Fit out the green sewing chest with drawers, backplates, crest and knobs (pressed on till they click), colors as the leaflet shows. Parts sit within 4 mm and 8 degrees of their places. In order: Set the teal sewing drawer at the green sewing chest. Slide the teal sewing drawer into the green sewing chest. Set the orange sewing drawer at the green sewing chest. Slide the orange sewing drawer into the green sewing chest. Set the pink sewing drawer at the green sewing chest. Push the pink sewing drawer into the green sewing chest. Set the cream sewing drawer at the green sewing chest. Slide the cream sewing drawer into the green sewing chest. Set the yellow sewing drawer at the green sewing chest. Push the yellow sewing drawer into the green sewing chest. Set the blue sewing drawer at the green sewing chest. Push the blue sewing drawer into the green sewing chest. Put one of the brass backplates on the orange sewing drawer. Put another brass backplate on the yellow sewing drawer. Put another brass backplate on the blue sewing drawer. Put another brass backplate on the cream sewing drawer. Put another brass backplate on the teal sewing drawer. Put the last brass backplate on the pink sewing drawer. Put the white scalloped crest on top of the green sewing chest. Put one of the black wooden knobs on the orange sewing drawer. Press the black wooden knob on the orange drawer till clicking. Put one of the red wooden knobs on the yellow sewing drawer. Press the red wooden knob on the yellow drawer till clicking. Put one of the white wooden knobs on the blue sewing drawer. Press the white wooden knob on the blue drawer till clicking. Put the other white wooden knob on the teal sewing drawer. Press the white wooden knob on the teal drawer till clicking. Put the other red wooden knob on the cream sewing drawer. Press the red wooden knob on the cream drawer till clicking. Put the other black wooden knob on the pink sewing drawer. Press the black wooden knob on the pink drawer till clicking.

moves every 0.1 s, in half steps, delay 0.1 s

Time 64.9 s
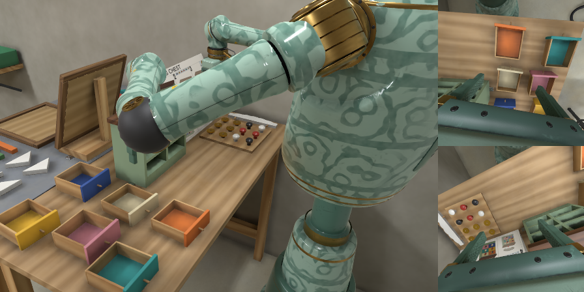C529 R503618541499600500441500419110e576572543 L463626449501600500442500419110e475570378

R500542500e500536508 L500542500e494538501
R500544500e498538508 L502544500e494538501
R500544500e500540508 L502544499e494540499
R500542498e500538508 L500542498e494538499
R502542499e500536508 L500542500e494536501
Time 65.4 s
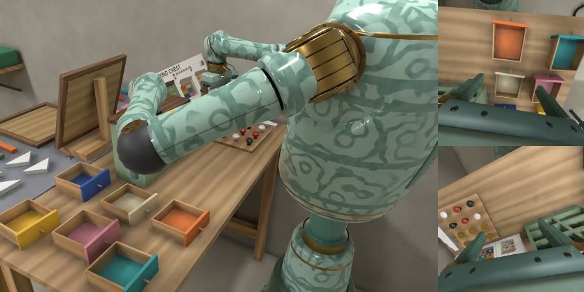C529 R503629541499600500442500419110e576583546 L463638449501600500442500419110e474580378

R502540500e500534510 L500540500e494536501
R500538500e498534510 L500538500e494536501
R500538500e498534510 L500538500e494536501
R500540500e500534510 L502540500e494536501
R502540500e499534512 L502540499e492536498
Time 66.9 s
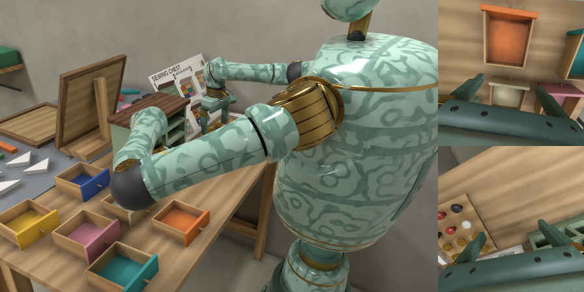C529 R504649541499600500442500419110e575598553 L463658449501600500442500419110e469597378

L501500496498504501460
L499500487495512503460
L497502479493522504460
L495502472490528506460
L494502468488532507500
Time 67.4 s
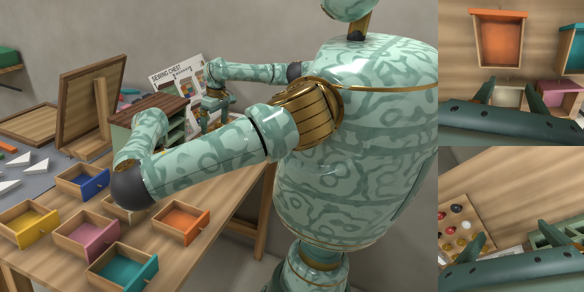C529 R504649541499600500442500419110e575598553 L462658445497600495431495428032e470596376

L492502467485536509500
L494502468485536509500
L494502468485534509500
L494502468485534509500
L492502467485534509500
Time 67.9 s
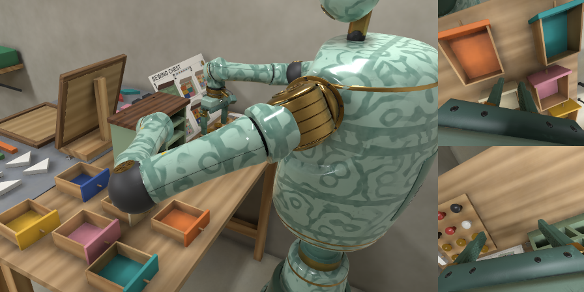C529 R504649541499600500442500419110e575598553 L460659437486598485413481455030e470595373

L494502468486534507500
L492502467486534507500
L494502468485536509500
L494502468485534509500
L493500469488534507500
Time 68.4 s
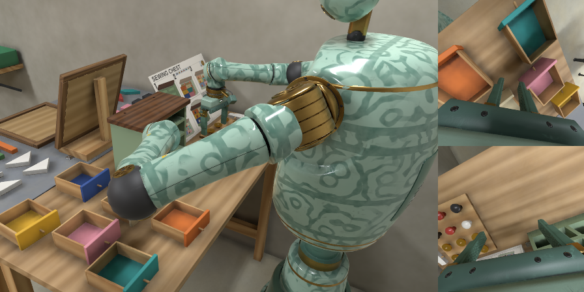C529 R504649541499600500442499419110e575598553 L458659428473594479405470488030e471595368

L491500469488534507500
L491502469485534509500
L493502469485534509500
L493500471485536509500
L493500469486534507500
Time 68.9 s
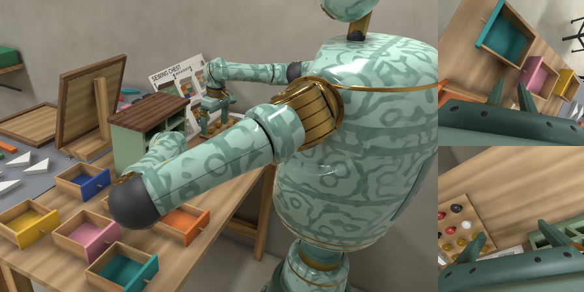C529 R504649541499600500442499419110e575598553 L455659420460589479409464523030e473594362

L493500469488534507500
L493500469487534509500
L493502471485536509500
L493502471485534509500
L493500471488534507500
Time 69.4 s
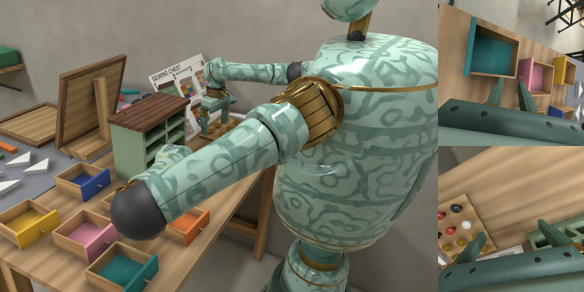C529 R504649541499600500442499419110e575598553 L453660413447583483425463554030e477591353

L495500472488534507500
L495500472485534509500
L495500472485536509500
L493502471487536509500
L494502474488534507500
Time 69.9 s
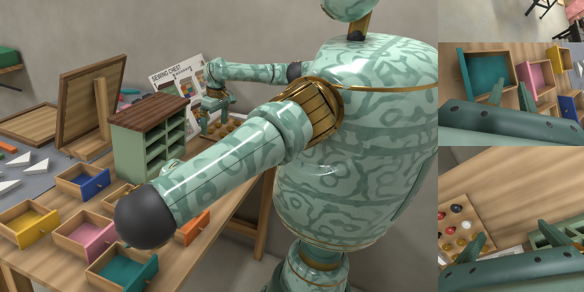C529 R504649541499600500442499419110e575598553 L451660405437577493449466579030e481586344

L494500474488534507500
L494500474488534507500
L495500472485536509500
L495500472485536509500
L497502472488534507500
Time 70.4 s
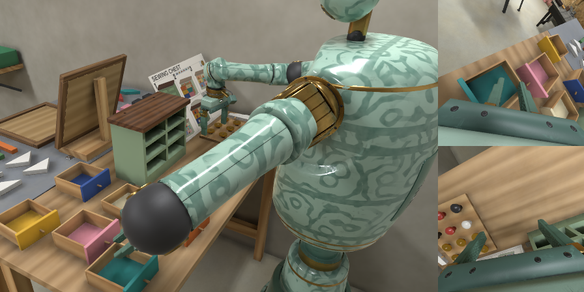C529 R504649541499600500442499419110e575598553 L450661398431572505480475595030e487579336

L496502474488534507500
L496502474487534509500
L497502472487534509500
L497500472486536507500
L497500472486536507500
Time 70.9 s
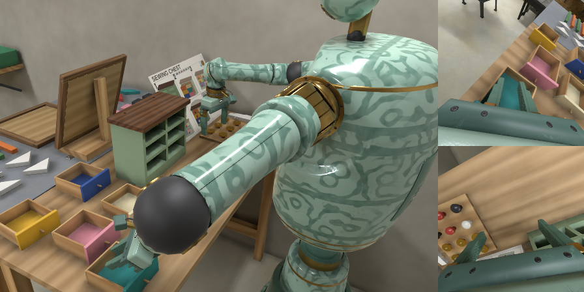C529 R504649541499600500442499419110e575598553 L448661391430569519513487598030e492572330

L496502474488534507500
L496502474488534507500
L498502477488532507500
L498500481490524506500
L501500488495516503500
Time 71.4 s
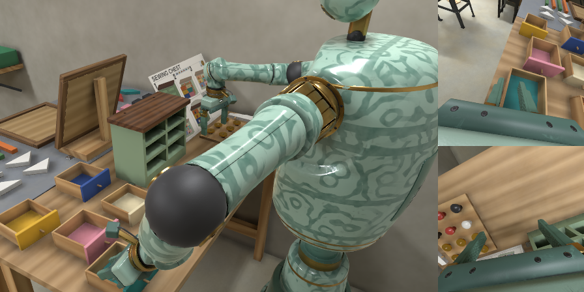C529 R504649541499600500442500419110e575598553 L447662385433567531541499591030e496566327

hold
hold
hold
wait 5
L502516500
L502534500
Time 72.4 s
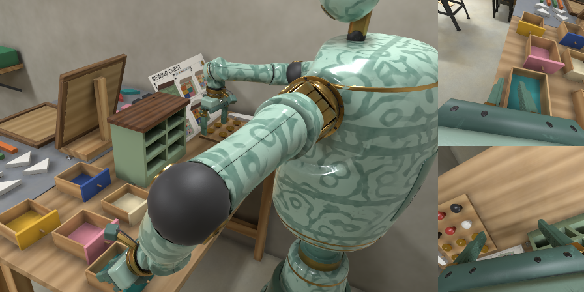C529 R504649541499600500442500419110e575598553 L447662384433567533544499590030e496566328

L502542500
L502540500
L502538500
L502532499
L500518498
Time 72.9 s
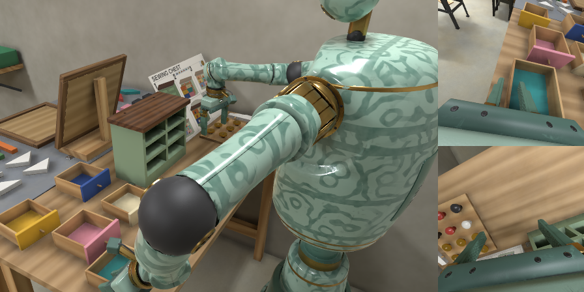C529 R504649541499600500442500419110e575598553 L448673384434567533544499590030e492574331

hold
hold
L502498500498500500470
hold
hold
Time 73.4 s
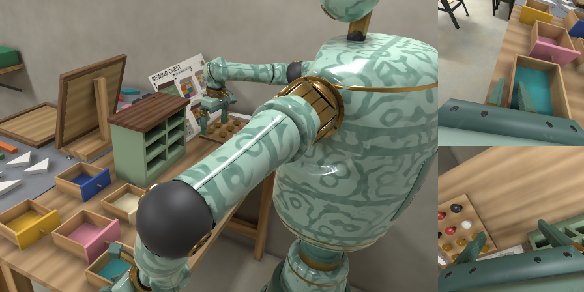C529 R504649541499600500442500419110e575598553 L448674384434567532544500590004e492575331

hold
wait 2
L502472507502502500500
L506446518501506502500
L518436546501510502500
L529442573504512501500
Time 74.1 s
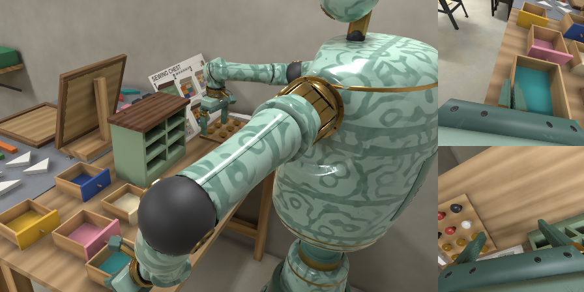C529 R503649541499600500442500419110e575598553 L449667387434567534546500589005e494570329

L535452591506510501500
L538464598506506501500
L539474600505502503500
L539478602
L536480604504502501500e459562550
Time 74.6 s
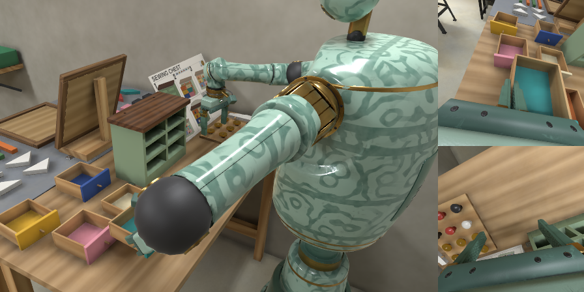C529 R504649541499600500442500419110e575598553 L458657412435564541551498586005e489578334

L535482601504502501500
L534484603506500501500
L534488603
L534488605502498500500
L532488605502498500500
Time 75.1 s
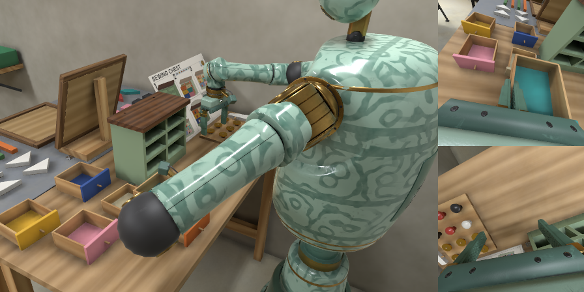C529 R504649541499600500442500419110e575598553 L467653439435563542552496586005e479597354

L532490603502498500500
L530490602502498500500e493562612
L528490604502496500500e501554614
L528490604
L526492603500498500500
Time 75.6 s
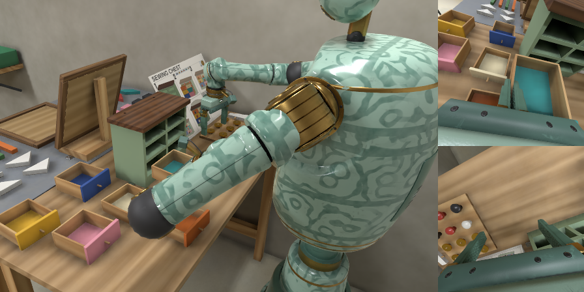C529 R503649541499600500442500419110e575598553 L475651467433562541549495587005e478614383

L526492605500496500500
L522492604498496500500
L520492602498498500500
L516490601498498500500
L515490598496496501500e528488604
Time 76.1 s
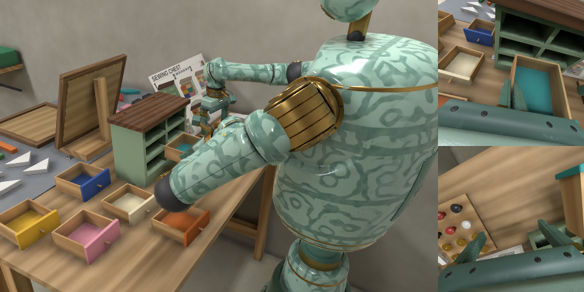C529 R504649541499600500442500419110e575598553 L481650494432563537546497589005e486620413

L511492581e525484584
L506492557498498500500e519486556
L504494534
hold
hold
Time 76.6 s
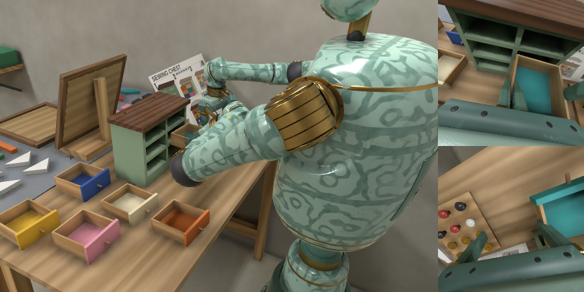C529 R504649544501600503439502420105e576598553 L482648509431564533545502589005e490617425

hold
hold
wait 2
L503500519507494496500
L500502525510490492500
L496502526510490494500
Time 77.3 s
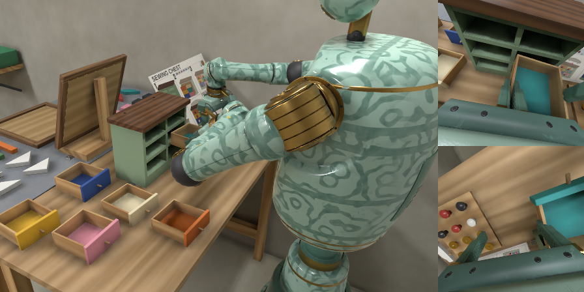C529 R505649545501600504439503421104e576598553 L482649510432565534543499590007e490617425

L492500523507492496500
L488500522
L486500521
hold
hold
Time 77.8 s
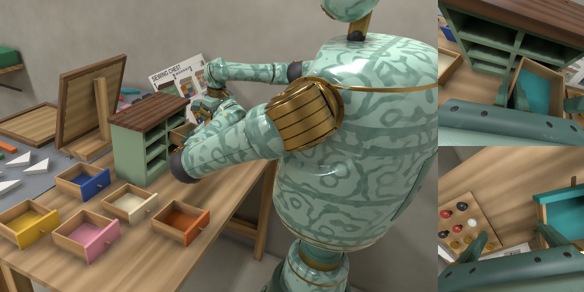C529 R505649545501600504438504421104e576598553 L479649512432565534542496591013e489615426

L504498516
hold
hold
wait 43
R494494474 L512498509
R498492481 L516498504
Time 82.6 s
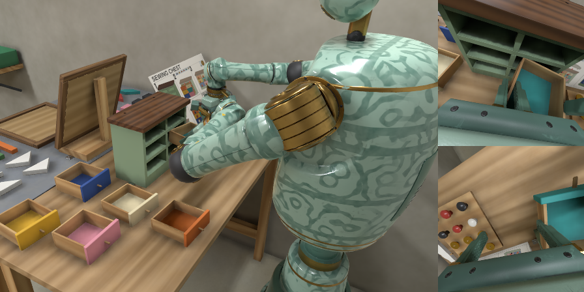C529 R505649545501600504438504421104e576597553 L478649512433566534542496591013e489615426

R503492488 L518500500
R505490497 L515500498
R509478513 L512502493
R516464527493492502460 L506500491
R520462534494482499460
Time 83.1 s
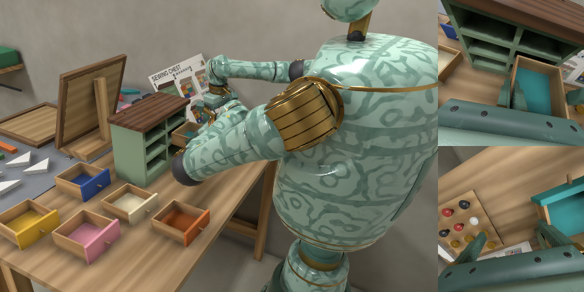C529 R506646548500600501440500420107e579595556 L483649510433565535542495591005e491618426

R519468531494470499460 L501500494
R514478520494462499480 L499500496500496500500
R513486514493460496500
R512490509493462496500 L500498500
R512492509494462499500
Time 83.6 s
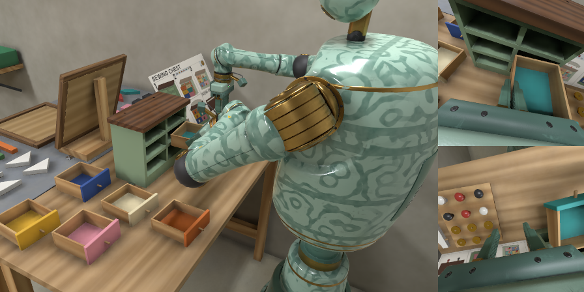C529 R511640555502600495466496406050e582593558 L483649510432565532539495592005e492618426

R514492510494462499500
R515492508494460499500
R515494508494460499500
R517496506494462501500
R518496509496462501500
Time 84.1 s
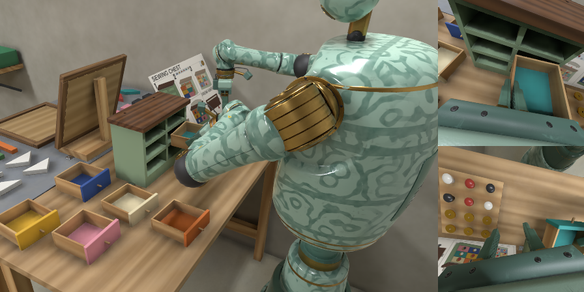C529 R514638557505599491502491400050e584593559 L483649510432565532539495592005e492618426

R519498507496462501500e510510500
R519498507494460501500e509512498
R519500507494460501500
R521500507496462501500
R521500507495462503500
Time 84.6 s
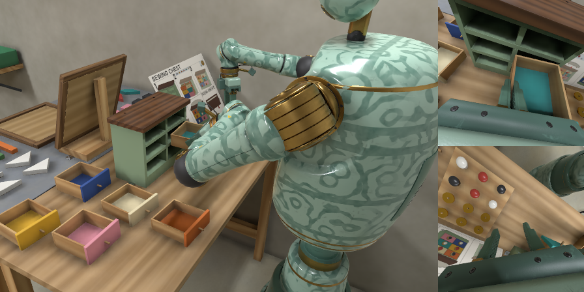C529 R519638559508599488537486408050e587595559 L483649510432565532539495592005e492618426

R523502508493462502500
R523504506493460502500
R523504508495460503500
R523504508495462503500
R523504506495462503500
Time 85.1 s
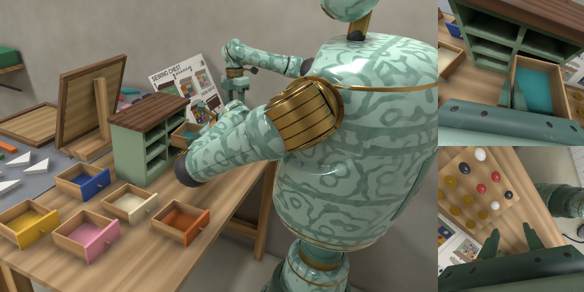C529 R525639561509599487568484428050e591597560 L483649510432565532539495592005e492618426

R525506506495462503500
R525508506495462503500e519520497
R525508508495462505500
R525510508495460505500
R525510508497462505500e526500504
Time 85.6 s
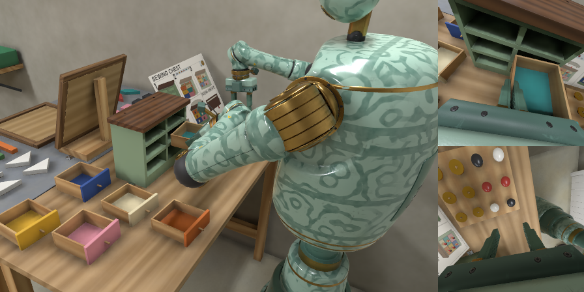C529 R531641564511598486589484457050e596601559 L483649510432565532539495592005e492619426

R525510506497462505500
R527512509497462505500
R527512509495462505500
R527514509497460505500
R525514508496462507500
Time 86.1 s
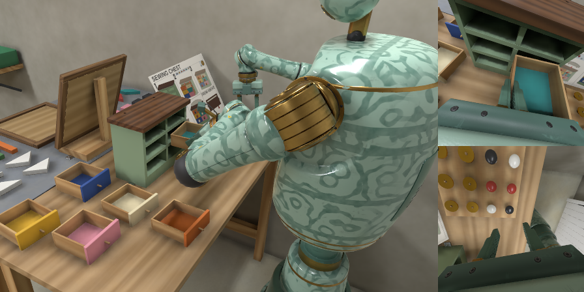C529 R538644566511598486599488492050e603603559 L483649510432565532539495592005e492618426

R527516509496462507500
R526516511496462507500e528508497
R524516512498462508500
R524516510498462508500
R524520510498460508500
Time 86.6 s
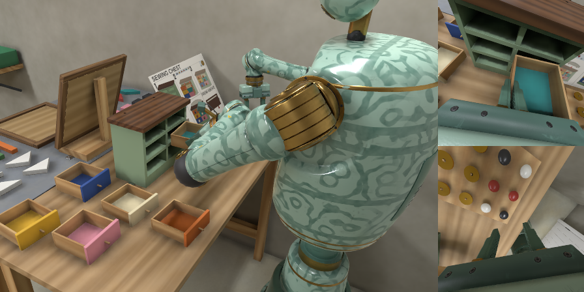C529 R545649569508599487596495528050e610607558 L483649510432565532539495592005e492618426

R524520512498462510500
R522520512498464510500
R518516509498470508500
R513512505501478506500
R508506502501488502500
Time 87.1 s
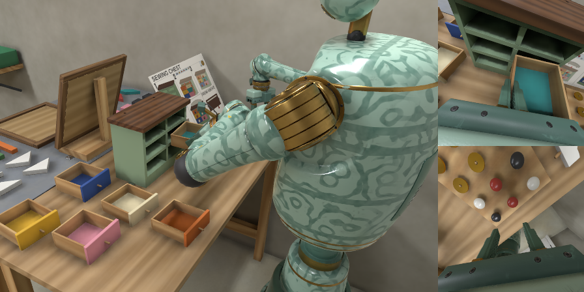C529 R550654572505599487582503556050e615611554 L483649510432565532539495592005e492618426

R504500501500496500500
R500498500
hold
hold
hold
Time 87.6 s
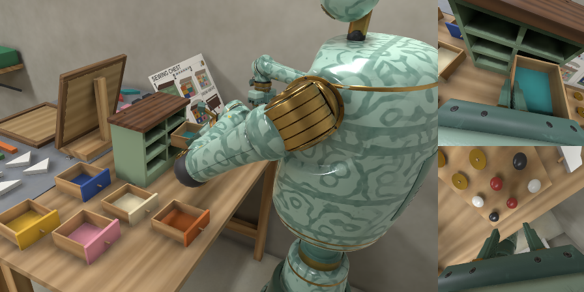C529 R551654572505599488581504559050e616612554 L483649510432565532539495592005e492618426

R500498498
L500498498
R500498498
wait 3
L498498501497506503500
L492498506494508507500
L486500507494506507500
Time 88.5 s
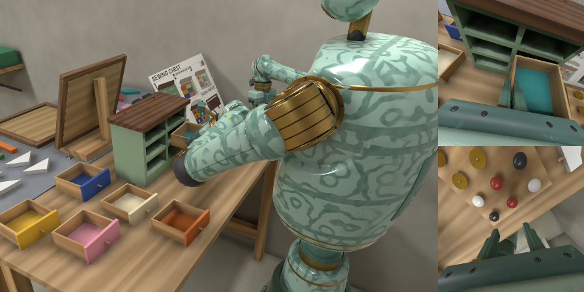C529 R551654572505599488581504559050e616611554 L482649510431564533542498591005e491617426

L486500507497504503500
L486498507
L486498507
L491498504
hold
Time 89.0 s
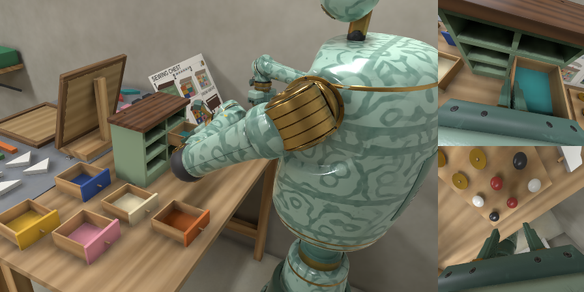C529 R551654572505599488581504559050e616611554 L478649512431564533544500590005e489615427

hold
hold
L482500508
L461500517
L453498521
L460500519
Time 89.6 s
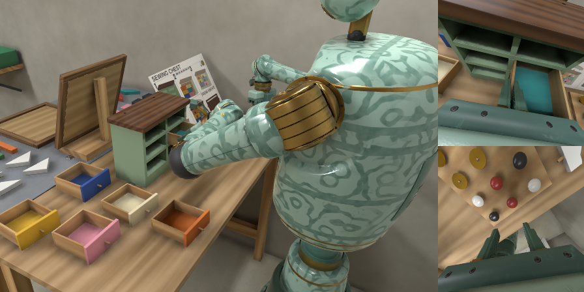C529 R551654572505599488581504559050e616611554 L473649515431564533544500590005e488612428

L477498511
L493498502500500500518
hold
hold
hold
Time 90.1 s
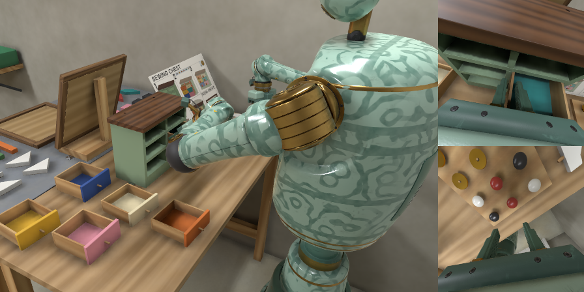C529 R551654572505599488581504559050e616611554 L469649517431564533543500590023e487610429

L503498497
L515482491
L528462486
L545450484500500498500
L560450484e511510507
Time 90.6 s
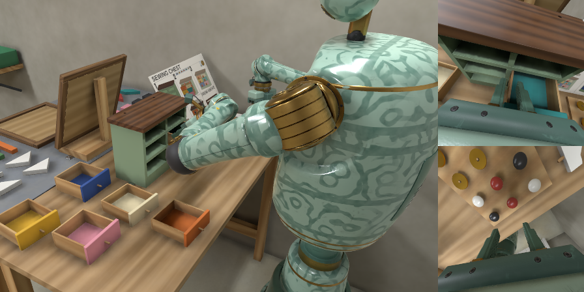C529 R551654572505599488581504559050e616611554 L474642515431564534544500590023e487612428

L579468491e531520518
L590490502498500500500e551532527
L580520511e551528529
L555544520
L522556526
